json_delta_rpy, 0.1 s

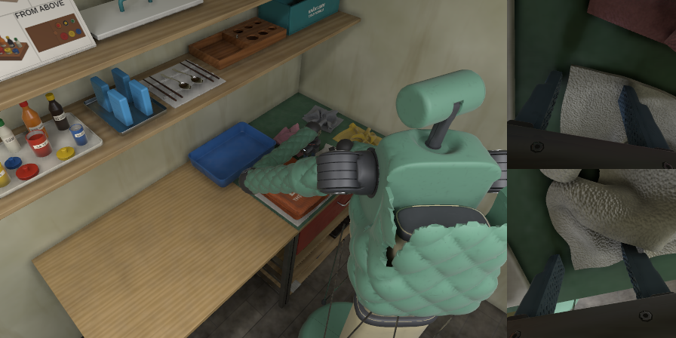R 642 45 21, 2 -2 -100, 71 -71 3, 58. L 781 186 20, 2 -2 -100, 70 -71 3, 58. Base. Camera -720 521 1440, 71 -1 -71, -1 -100 0

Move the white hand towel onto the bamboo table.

{"right": {"position": {"x": -0.3, "y": -0.4, "z": -0.3}}}
